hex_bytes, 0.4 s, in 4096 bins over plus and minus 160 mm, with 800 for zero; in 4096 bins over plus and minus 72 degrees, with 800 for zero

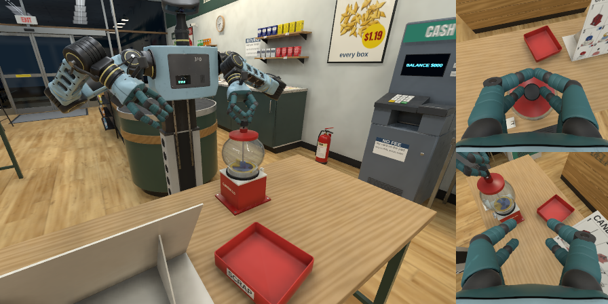R -179 133 579, 73 68 4, 5 0 -100, 46, tips 19 -31 131, 19 31 131, -19 31 131, -19 -31 131. L 58 179 742, 20 74 -64, -95 0 -30, 0, tips 19 9 126, 19 -4 125, -19 -20 131, -19 20 131. Base. Camera 519, 0 38 92, 100 1 0

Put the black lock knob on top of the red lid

7FD8017FE80080080096B8008008008008008008008008008008008007BA802845800800800FFF800800800800800800800800800800800800800800800
